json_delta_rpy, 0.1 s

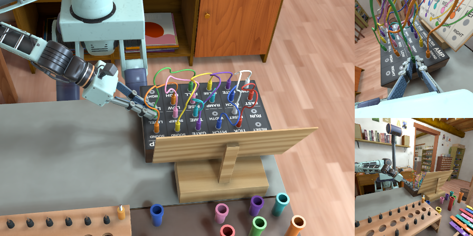R 449 152 93, 15 80 -58, 99 -17 1, 11. Base. Camera 1192 105 933, -64 11 -76, 11 99 5

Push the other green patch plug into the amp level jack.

{"arm": {"position": {"x": 0.0, "y": 0.0, "z": 3.5}, "rotation": {"roll": 0.0, "pitch": 0.0, "yaw": 0.2}, "grip": 0.16}}
